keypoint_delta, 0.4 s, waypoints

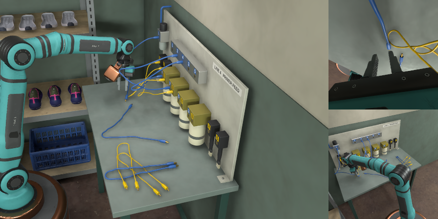R -198 915 1657, -4 98 -21, 99 0 -16, 28. Camera 983, 1 53 85, 100 -2 0

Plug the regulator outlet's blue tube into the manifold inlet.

R508504504500500500500500500
